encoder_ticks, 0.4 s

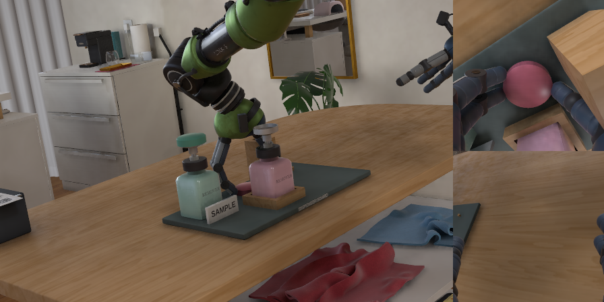R joints 35 5 77 72 -102 21, 546 -294 132, 72 42 -55, 35 -91 -24, 126, tips 0 -75 146, 12 74 147, -12 74 147. L joints -4 33 37 36 -89 59, 596 123 29, 0 0 -100, -46 -89 0, 43, tips 0 31 146, 12 -29 147, -12 -29 147. Torso joints 815. Base. Camera -446 903 407, 79 -56 -23, -60 -79 -14
2450,2100,2924,2868,882,2286,126,0,-75,146,12,74,147,-12,74,147,2007,2427,2470,2457,1033,2724,43,0,31,146,12,-29,147,-12,-29,147,815,0,0,2048

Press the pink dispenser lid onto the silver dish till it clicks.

2450,2100,2924,2868,882,2286,126,0,-75,146,12,74,147,-12,74,147,2006,2422,2484,2457,1025,2730,26,0,17,142,12,-19,144,-12,-18,144,815,0,0,2048
